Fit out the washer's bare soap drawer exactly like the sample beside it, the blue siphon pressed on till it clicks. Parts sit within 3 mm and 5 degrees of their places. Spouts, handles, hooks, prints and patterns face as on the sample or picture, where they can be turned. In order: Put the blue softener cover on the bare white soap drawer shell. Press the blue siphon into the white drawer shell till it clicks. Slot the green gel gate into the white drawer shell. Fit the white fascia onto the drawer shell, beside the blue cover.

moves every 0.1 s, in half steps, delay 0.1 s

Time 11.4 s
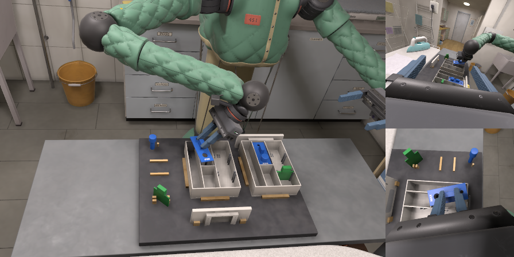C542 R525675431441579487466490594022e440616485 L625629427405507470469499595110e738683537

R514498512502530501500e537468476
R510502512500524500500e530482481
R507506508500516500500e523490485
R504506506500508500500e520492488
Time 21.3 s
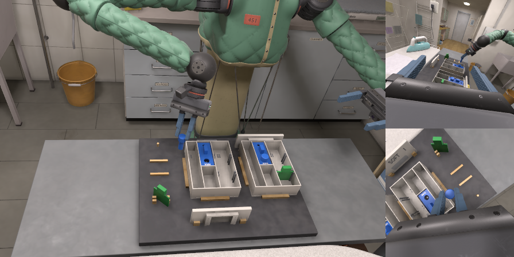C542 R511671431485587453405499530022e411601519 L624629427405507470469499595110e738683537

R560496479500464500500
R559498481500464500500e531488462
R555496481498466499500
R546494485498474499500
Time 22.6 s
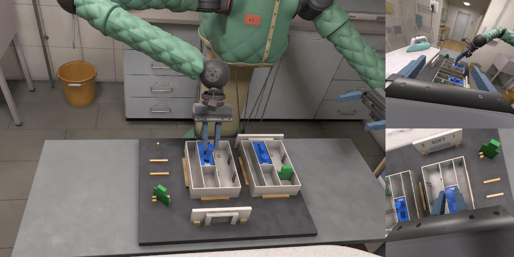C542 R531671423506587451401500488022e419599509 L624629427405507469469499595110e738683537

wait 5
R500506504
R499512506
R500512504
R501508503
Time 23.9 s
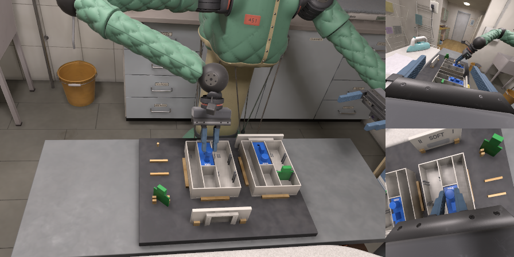C542 R531675423506587451401500488022e418600509 L624629427405507469469499595110e738683537

hold
hold
R502508501501500498500e511500488
R500520500e508502488
R499530502499500497500
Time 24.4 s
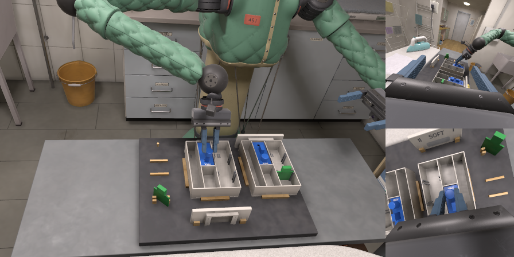C542 R531677423506587452401500488022e419600508 L624629427405507469469499595110e738683537

R501534503
R502532501
R501528498
R500528500
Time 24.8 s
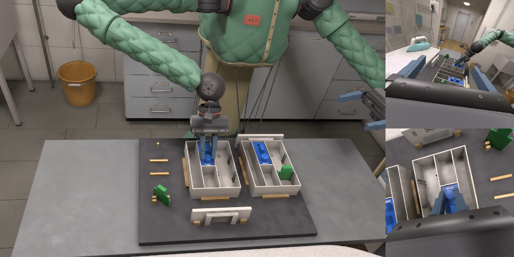C542 R531682423507587451401501488022e419603508 L624628427405507469469499595110e738683537

R500534500
R501536498
hold
hold
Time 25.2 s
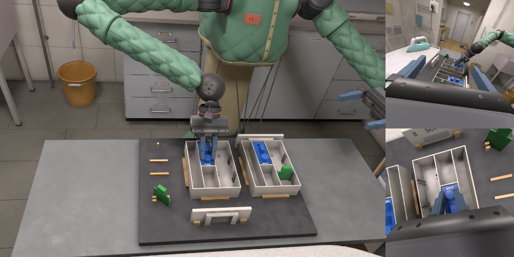C542 R531683423507586449401501488023e419604507 L625629427405507469469499595110e738684537

hold
hold
R499518502
R499506502e506496492
R500496504e509494491
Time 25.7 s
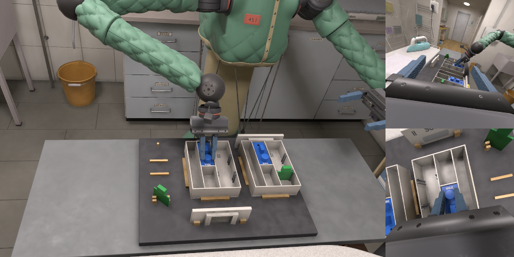C542 R531683423507586450401501488022e419604507 L625629427405507469469499595110e737684537

R500490504e505492494
R502488505
R502488505
hold
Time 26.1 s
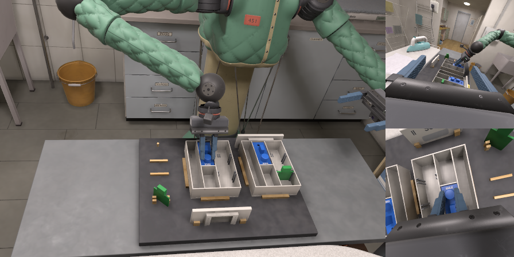C542 R531683423507587451401501488022e419603508 L624629427405507469469499595110e738684537

hold
hold
hold
R501500503
R501504503500500500512
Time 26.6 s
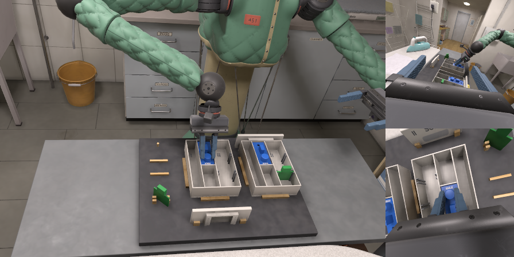C542 R531682423507587451401501488022e419602508 L624629427405507469469499595110e738683537

hold
hold
hold
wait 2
R501488503
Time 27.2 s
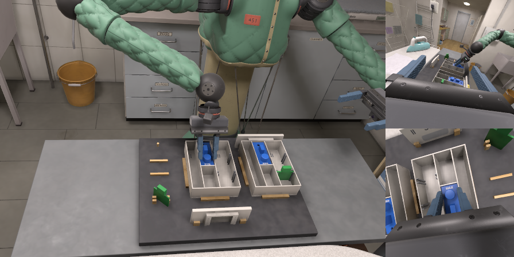C542 R531683423507587451401501488034e419603508 L624629427405507469469499595110e738683537

R501474503
R502462501
R500458500500498500500
R491470491500492500500
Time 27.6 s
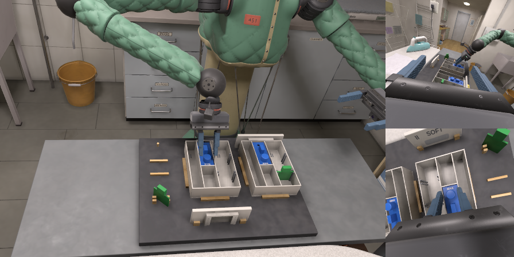C542 R531678423507587451401501488034e418602509 L624629427405507470469499595110e738683537

R480488481500486500500
R471496469498478499500e489502512
R459496457497470501500
R454496454497466501500
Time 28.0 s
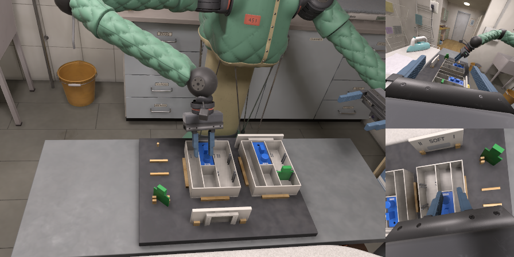C542 R525675417514587452403501475034e415602512 L624629427405507469469499595110e738683537

R454496454498464499500
R453496452498466499500
R453496452497466501500
R453496452499464502500e504506493
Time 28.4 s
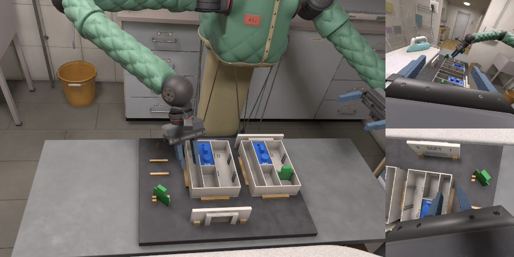C542 R515675406526586457413501450034e411604517 L624629427405507469469499595110e738683537

R455496455500466500500e510504485
R456496458498468499500e511508483
R457496460497468501500
R462496465497472501500
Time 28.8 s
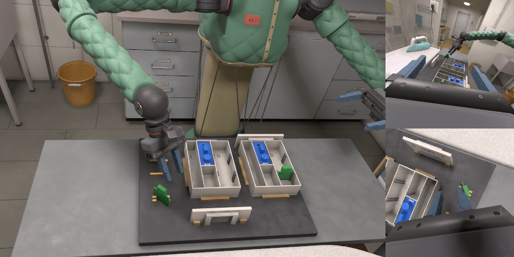C542 R504676396536586464429501430034e411605518 L624629427405507469469499595110e738683537

R473496473498480499500
R483498485498486499500
R491494491499492502500
R496496498499496502500
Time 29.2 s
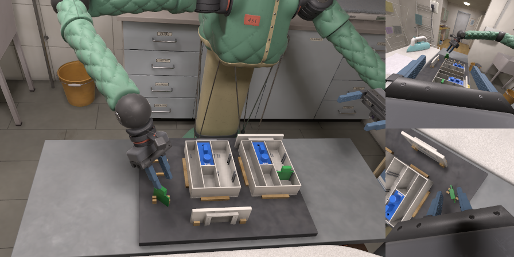C542 R498675390541586469439500420034e412608516 L624629427405507469469499595110e738683537

hold
hold
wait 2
R503504504
R503514504
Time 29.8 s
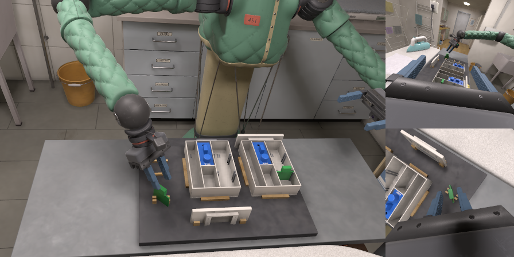C542 R498675390541586469440500420034e412608516 L624629427405507469469499595110e738684537

R503526504
R501532503500500500491
R501526503
R501516503
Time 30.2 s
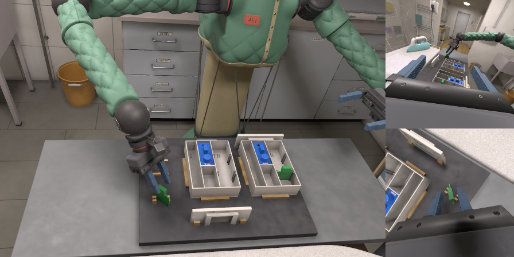C542 R498681390541586469440500420034e412610515 L624629427405507469469499595110e738684537

hold
hold
R503496504500500500475
R501496503
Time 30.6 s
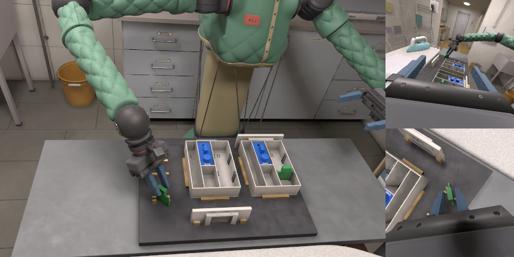C542 R498684390541586470440500420025e412611515 L624629427405507469469499595110e738683537

hold
hold
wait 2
R503486504
R504472504500498500500e512488486
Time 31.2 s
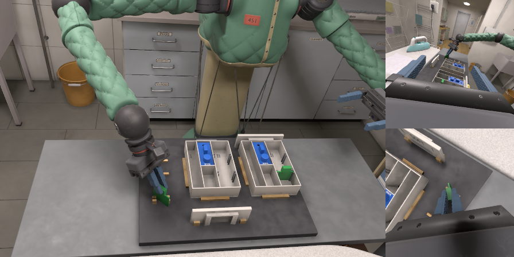C542 R498684390541586470440500420010e412611515 L624629427405507469469499595110e738684537

R514458507500494500500
R527448514499490502500
R548446524500480500500
R566450533500470500500
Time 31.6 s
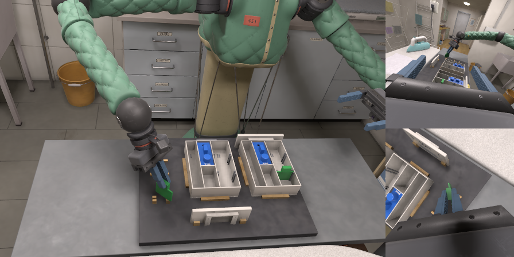C542 R501676391542586471444500417010e412608515 L624629427405507469469499595110e738684537

R576460536500466500500
R578470537500466500500e528494463
R581482539500464500500e532494458
R579490538501464498500e536498455
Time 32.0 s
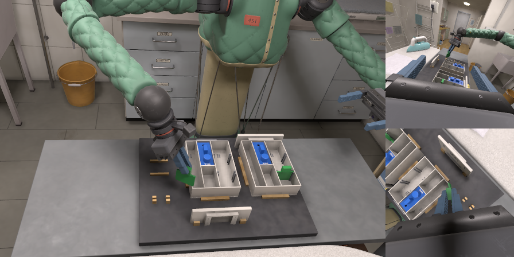C542 R518668399548586483468500405010e417605509 L624628427405507469469499595110e738683537

R580496541501464498500e540502453
R577496539500466500500
R573496537500468500500
R566496533500470500500
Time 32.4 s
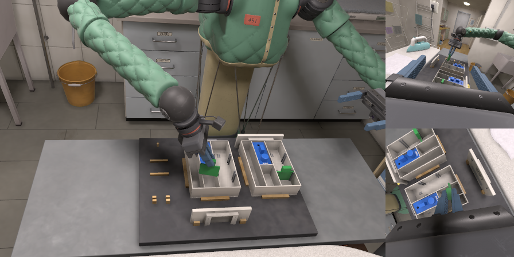C542 R533668406551586495491500400010e421605504 L624629427405507470469499595110e738683537

R554496527500474500500
R540500523500482500500
R526504515500490500500
R513508509500494500500
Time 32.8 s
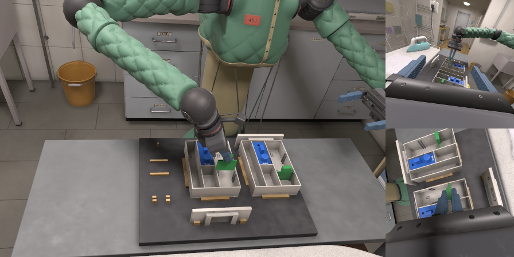C542 R545668412551586505510500400010e427606498 L624629427405507470469499595110e738683537

R504504504
R501500503
hold
hold
hold
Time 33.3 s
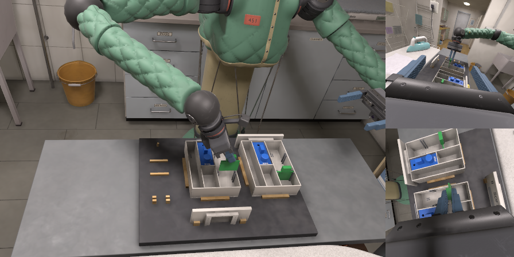C542 R546669413551586507512500401010e428606497 L624629427405507469469499595110e738683537

R499504502499500502500
R497510501501500503500
R499514502501500503500e513500487
R501516503
R501520503
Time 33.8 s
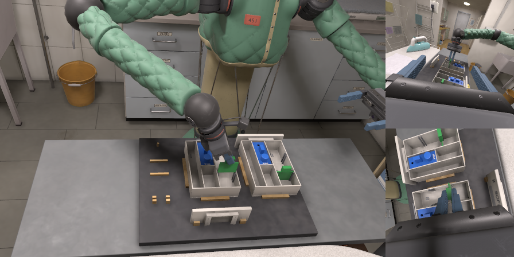C542 R546672413550586507512501401010e428606497 L624629427405507469469499595110e738683537

R501528503
R501532503
R501530503
R501524503
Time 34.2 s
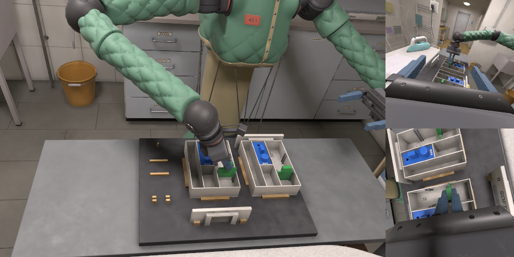C542 R546678413550587507512501401010e428609496 L624629427405507469469499595110e738683537

R501518503
R502508501
hold
hold
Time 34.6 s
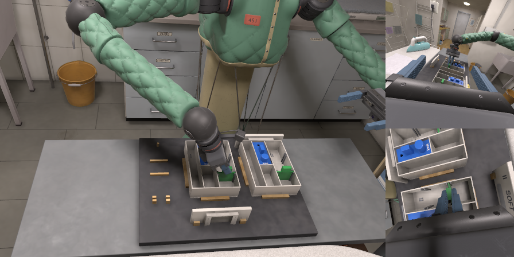C542 R546683413550586507513501401010e429611496 L624629427405507469469499595110e738683537

hold
R501498503500500500511
hold
hold
hold
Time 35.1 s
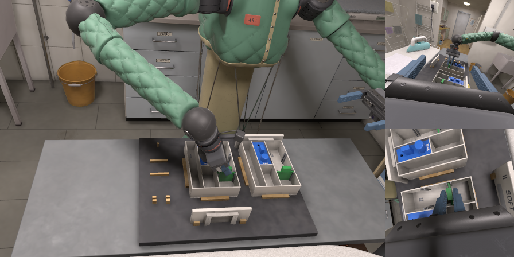C542 R546683413550586507512501401022e428611496 L624629427405507469469499595110e738683537

hold
hold
R503484504
R502472501
R500466500
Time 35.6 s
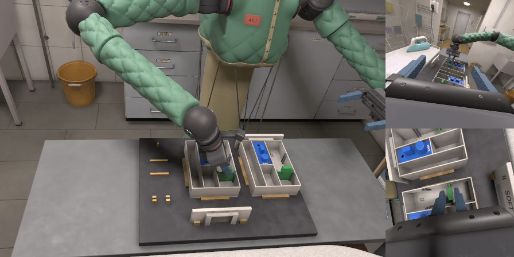C542 R546681413550586507513501401021e428610496 L624629427405507469469499595110e738683537

R500468496499500502513
R497478479e521492481
R496490455500500500500e534500468
R491496433e542508461
